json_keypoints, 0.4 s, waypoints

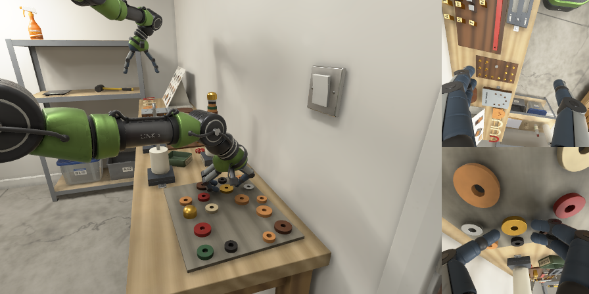R 646 -33 15, 6 37 -93, -98 21 2, 45, tips 0 -32 129, 12 31 131, -12 30 131. L 533 707 297, 0 0 -100, -100 0 0, 126, tips 0 75 145, 12 -74 147, -12 -74 147. Base. Camera 385 -601 383, 37 86 -36, 92 -40 0
{"right": {"points": [639.0, -77.2, 126.7, 678.2, -39.7, 14.8, 614.5, -26.3, 15.9], "thumb": [0.0, -31.6, 129.5], "index": [11.5, 30.6, 130.7], "middle": [-11.5, 30.5, 130.7]}, "left": {"points": [533.8, 707.7, 417.2, 460.4, 707.3, 297.5, 606.5, 707.4, 297.0], "thumb": [0.0, 75.2, 145.4], "index": [11.5, -74.1, 146.5], "middle": [-11.5, -74.1, 146.5]}, "base": [0.0, 0.0, 0.000]}

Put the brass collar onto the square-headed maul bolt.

{"right": {"points": [639.0, -77.4, 124.6, 674.1, -39.0, 12.9, 619.0, -27.3, 13.7], "thumb": [0.0, -23.6, 129.5], "index": [11.5, 22.5, 130.3], "middle": [-11.5, 21.5, 130.8]}, "left": {"points": [533.3, 707.2, 417.5, 460.0, 707.0, 297.6, 606.1, 707.1, 297.3]}, "base": [-0.5, -0.4, 0.000]}
